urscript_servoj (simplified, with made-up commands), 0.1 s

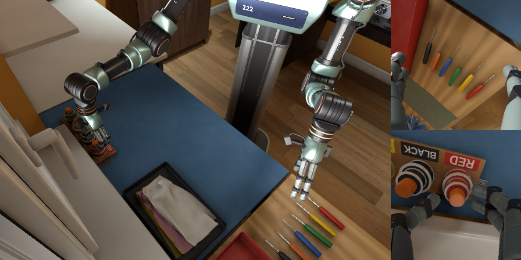R joints 36 22 57 17 -89 -91, 598 -439 79, 8 -3 -100, 18 98 -1, 42, tips 0 -30 146, 12 29 147, -12 29 146. L joints 10 0 113 0 -99 0, 534 235 165, 40 0 -92, -92 0 -40, 126, tips 0 75 145, 12 -74 147, -12 -74 147. Torso joints 734. Base. Camera 1006 56 837, -61 -19 -77, -36 93 5
right: servoj([0.6240, 0.3838, 0.9879, 0.3001, -1.5535, -1.5938])
right: rq_move(170)
right: set_thumb([0.000, -0.030, 0.146])
right: set_index([0.012, 0.029, 0.147])
right: set_middle([-0.012, 0.029, 0.146])
left: servoj([0.1776, -0.0062, 1.9725, -0.0040, -1.7324, -0.0020])
left: rq_move(0)
left: set_thumb([0.000, 0.075, 0.145])
left: set_index([0.012, -0.074, 0.147])
left: set_middle([-0.012, -0.074, 0.147])
set_torso([0.734])
set_base([0.000, 0.000, 0.0000])

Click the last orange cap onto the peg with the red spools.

right: servoj([0.6166, 0.3904, 1.0254, 0.3069, -1.5835, -1.5854])
right: rq_move(89)
right: set_thumb([0.000, -0.054, 0.146])
right: set_index([0.012, 0.053, 0.147])
right: set_middle([-0.012, 0.053, 0.146])
left: set_index([0.012, -0.073, 0.146])
set_base([0.000, 0.000, -0.0002])
